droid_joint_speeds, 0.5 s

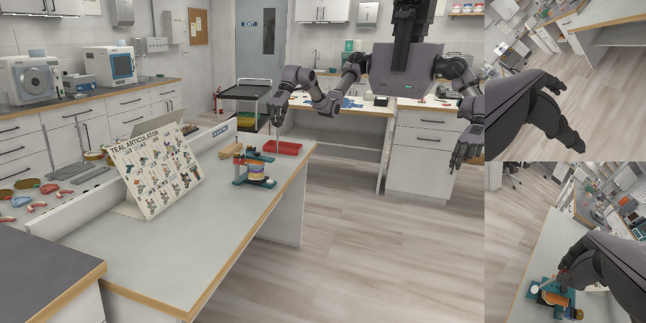R joints 52 2 79 1 -93 0, 690 -283 291, 2 0 -100, 100 0 2, 6, tips 15 36 125, 21 56 126, 5 58 126, -12 43 56, -28 40 51. L joints 7 40 129 40 -89 16, 470 360 214, 0 0 -100, -98 17 0, 96, tips 15 10 124, 26 -103 125, 5 -104 125, -11 -40 66, -27 -37 59. Torso joints 733. Base. Camera 1819 441 650, -72 -59 -37, -63 77 0

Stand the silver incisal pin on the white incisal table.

[0.07, 0.05, -0.22, 0.05, 0.15, -0.02, 1.00, 0.000, 0.000, 0.000, 0.000, 0.000, 0.000, 0.000, -0.002, -0.002, 0.000, 0.000, 0.000, 0.000, 0.000, 0.000, 0.00, 0.00, 0.00, 0.00, 0.00, 0.00, 0.00, 0.000, 0.000, 0.000, 0.000, 0.000, 0.000, 0.000, 0.000, 0.000, 0.000, 0.000, 0.000, 0.000, 0.000, 0.000, 0.000, 0.000, 0.000, 0.000]
